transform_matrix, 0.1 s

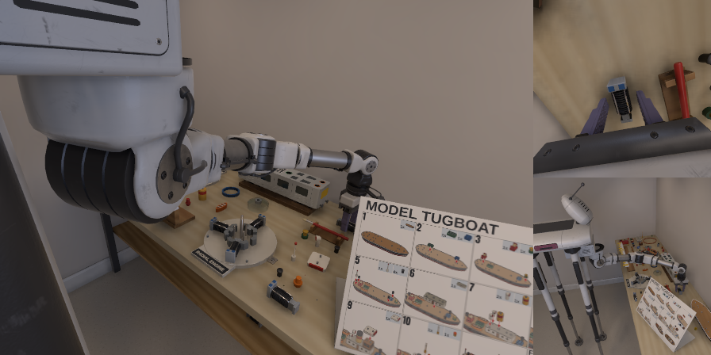R 891 -75 21, 0 -1 -100, -99 14 0, 50. Base. Camera 121 -256 501, 75 52 -41, 60 -80 8
matrix: -0.143 -0.990 0.000 0.891 -0.990 0.143 -0.015 -0.075 0.015 -0.003 -1.000 0.021; gripper: 0.050
base: 0.000 0.000 0.000

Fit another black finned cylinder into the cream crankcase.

matrix: -0.144 -0.990 0.002 0.891 -0.989 0.144 -0.015 -0.075 0.015 -0.004 -1.000 0.016
